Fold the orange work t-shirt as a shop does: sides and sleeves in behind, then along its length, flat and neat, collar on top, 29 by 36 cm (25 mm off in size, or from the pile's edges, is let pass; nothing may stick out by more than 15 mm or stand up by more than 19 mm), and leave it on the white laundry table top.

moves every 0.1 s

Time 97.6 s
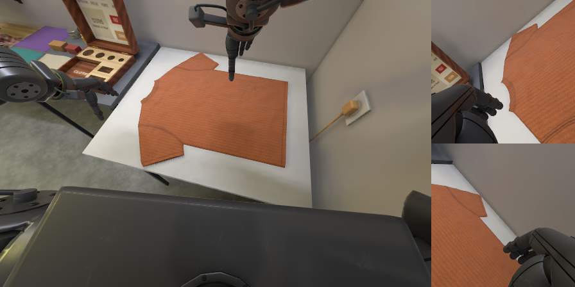C563 R510561340500600500507500600081t513490603i518589604m503590605r489590602l476588586e576496286 L415587328500600500493500400081t513510603i518411604m503410605r489410602l476412586e375528242 E505562

R501499499 L501499499
E508498
E528493
E558486
E590478
E620472
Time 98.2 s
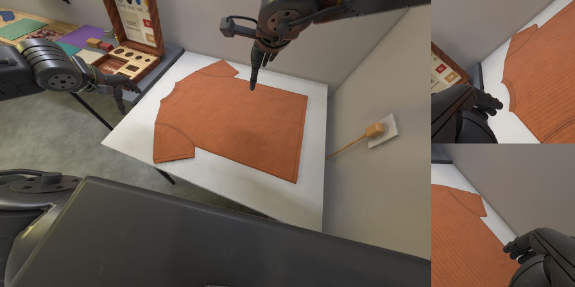C560 R530561335500600500526500596081t513490603i518589604m503590605r489590602l476588586e584497270 L435588342500600500474500403081t513510603i518411604m503410605r489410602l476412586e379528265 E516560

E642466
E655463
E659462
E652464
E636467
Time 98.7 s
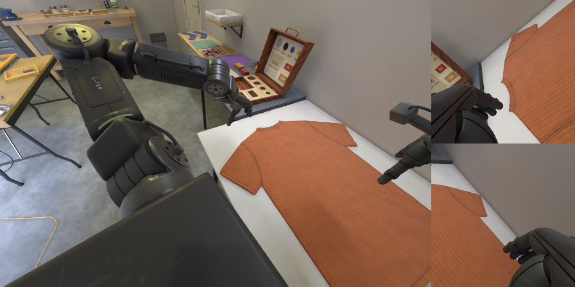C549 R593565282500600500587500549081t513490603i518589604m503590605r489590602l476588586e585500197 L532591354500600500413500451081t513510603i518411604m503410605r489410602l476412586e438532340 E561549

E611473
E579481
E546489
hold
hold
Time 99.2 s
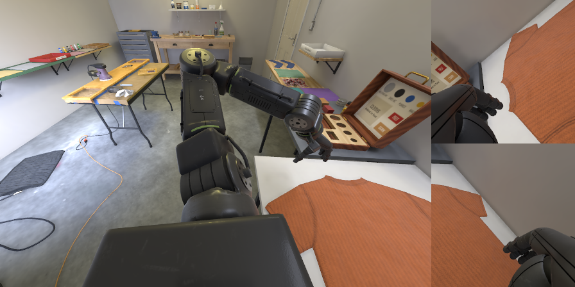C543 R606567238500600500600500509081t513490603i518589604m503590605r489590602l476588586e563502165 L579593330500600500400500491081t513510603i518411604m503410605r489410602l476412586e487534356 E585543

hold
hold
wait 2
E497501
E482503
E457507
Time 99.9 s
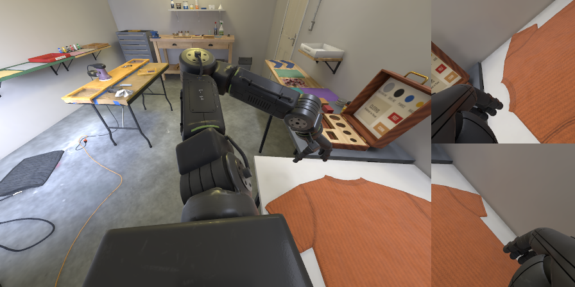C544 R605566241500600500599500512081t513490603i518589604m503590605r489590602l476588586e565502167 L576593332500600500401500488081t513510603i518411604m503410605r489410602l476412586e484533355 E584543

E425511
E394515
E368519
E349522
E339524
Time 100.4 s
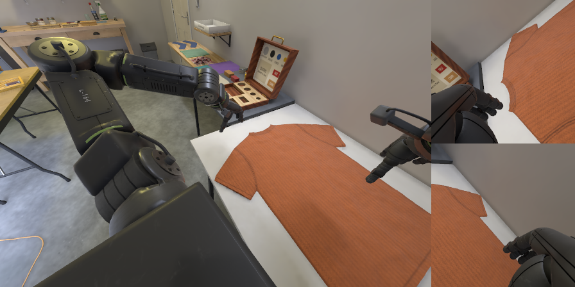C549 R580565301500600500574500567081t513490603i518589604m503590605r489590602l476588586e590500217 L504591358500600500426500433081t513510603i518411604m503410605r489410602l476412586e415532323 E548548

E337524
E344523
E360521
E383517
E414513
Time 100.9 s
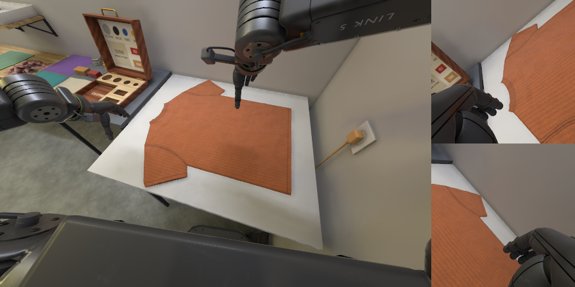C555 R510563338500600500507500600081t513490603i518589604m503590605r489590602l476588586e576498285 L415589326500600500493500400081t513510603i518411604m503410605r489410602l476412586e375530240 E505555

E447508
hold
hold
hold
hold
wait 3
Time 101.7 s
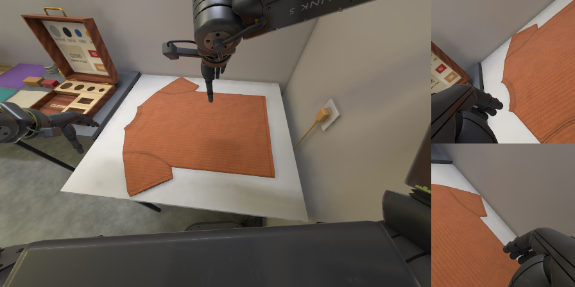C557 R495562339500600500493500600081t513490603i518589604m503590605r489590602l476588586e568498294 L403589314500600500507500400081t513510603i518411604m503410605r489410602l476412586e375529223 E497556

B497504499
B491512496
B483522492
B476530489
B470538486
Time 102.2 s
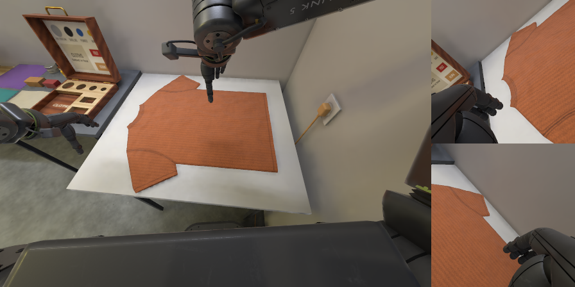C557 R495563338500600500493500600081t513490603i518589604m503590605r489590602l476588586e567498293 L403589314500600500507500400081t513510603i518411604m503410605r489410602l476412586e375529222 E497556

B465545484
B462549483
B460552482
B459553481
R501500499 B459553481
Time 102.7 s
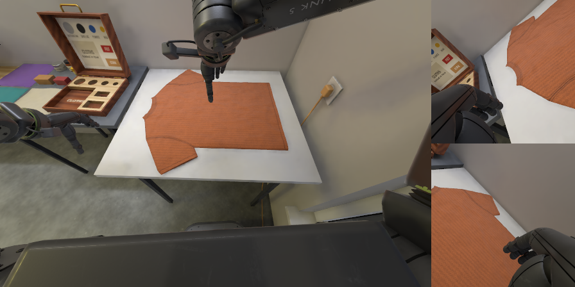C557 R495562339500600500493500600081t513490603i518589604m503590605r489590602l476588586e568498294 L403589314500600500507500400081t513510603i518411604m503410605r489410602l476412586e375529223 E497556

B461550482
B465546484
B469540486
B474533488
B480525491
